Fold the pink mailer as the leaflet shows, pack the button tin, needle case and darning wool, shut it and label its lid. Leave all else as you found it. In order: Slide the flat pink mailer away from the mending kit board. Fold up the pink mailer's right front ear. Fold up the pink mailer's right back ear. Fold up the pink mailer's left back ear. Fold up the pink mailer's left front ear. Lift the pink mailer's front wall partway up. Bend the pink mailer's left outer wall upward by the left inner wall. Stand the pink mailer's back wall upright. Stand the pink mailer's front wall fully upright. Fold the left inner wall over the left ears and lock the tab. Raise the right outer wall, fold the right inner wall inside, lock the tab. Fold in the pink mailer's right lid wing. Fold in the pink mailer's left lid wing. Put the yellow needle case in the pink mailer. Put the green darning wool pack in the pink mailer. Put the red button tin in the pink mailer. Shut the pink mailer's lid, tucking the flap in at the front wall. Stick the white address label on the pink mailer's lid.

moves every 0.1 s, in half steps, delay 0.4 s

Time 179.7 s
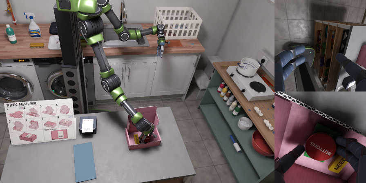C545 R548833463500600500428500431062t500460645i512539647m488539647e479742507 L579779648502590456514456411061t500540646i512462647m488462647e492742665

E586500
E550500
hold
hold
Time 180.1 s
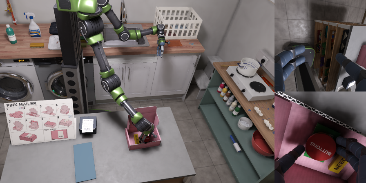C545 R548833463500600500428500431062t500460645i512539647m488539647e479742507 L579779648502590456514456411061t500540646i512462647m488462647e492742665

hold
hold
hold
hold
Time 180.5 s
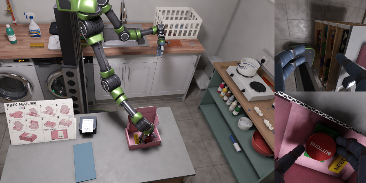C545 R548833463500600500428500431062t500460645i512539647m488539647e479742507 L579779648502590456514456411061t500540646i512462647m488462647e492742665

R470474496504514493500 L485462484494502500500
R441452490511526486500 L469424465487502500500
R417434487513536482500 L458394450484502501500
R409426487515540479500 L451384446482504501500
R411426488514540477500 L450382444482504501500
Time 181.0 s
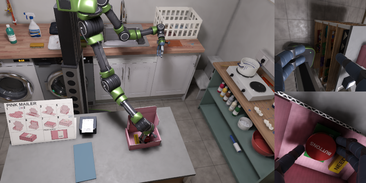C545 R548832463501600500427501432062t500460645i512539647m488539647e478743507 L578778648502589455514455412061t500540646i512462647m488462647e492742665

R416428491514540475500 L455384444479504500500
R423432493513540473500 L457386444479504500500
R429432498511540472500 L457386444480504502500
R434430502510538470500 L455384444480504502500
